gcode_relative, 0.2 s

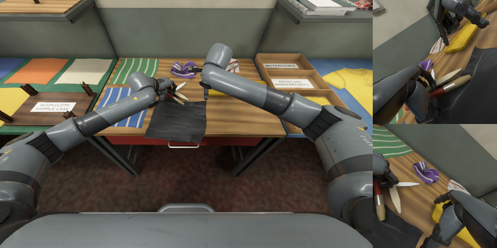R 641 -92 853, -9 1 -100, 99 -7 -9, 71, tips 17 -13 122, 29 105 124, 6 44 75, -13 40 67. L 661 85 794, 18 -11 -98, -84 51 -21, 5, tips 17 -30 108, 25 -59 109, 6 -44 65, -13 -42 58. Base. Head 0 55. Camera 123 0 1305, 57 0 -82, 0 -100 0

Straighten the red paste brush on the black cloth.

T1 G91 G1 X0.0 Y0.0 Z0.0 A0.0 B0.0 C0.0 S70.9
T2 G91 G1 X-0.9 Y0.2 Z7.2 A0.0 B0.0 C0.0 S0.0
